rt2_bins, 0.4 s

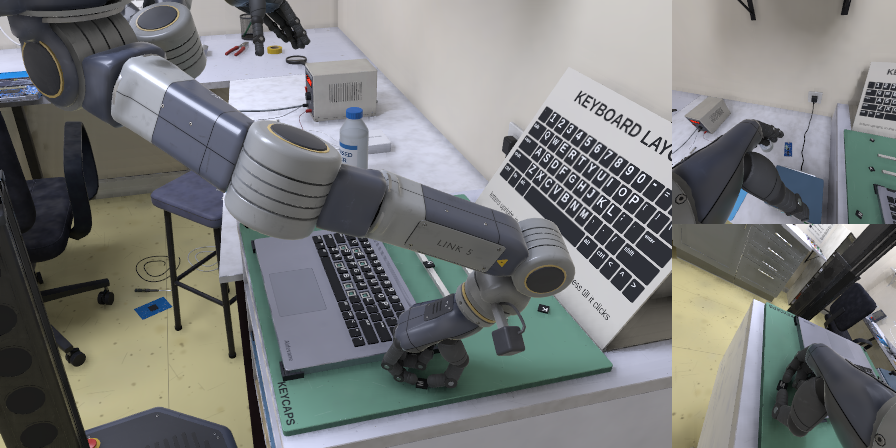R 387 -492 8, 1 0 -100, -79 61 0, 4, tips 18 32 106, 18 59 108, 6 43 73, -10 40 65, -21 39 58. L 451 137 283, 16 -48 -86, -91 -41 6, 96, tips 15 12 123, 21 -106 124, 4 -106 125, -13 -107 122, -28 -104 102. Base. Camera 46 -962 607, 36 77 -53, 90 -43 0

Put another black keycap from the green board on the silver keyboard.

0 128 129 128 128 128 128 255 128 129 128 128 127 127 128 128 126 128 128 126 128 129 127 128 128 128 128 128 128 0 128 128 128 128 128 128 128 128 128 128 128 128 128 128 128 128 128 128
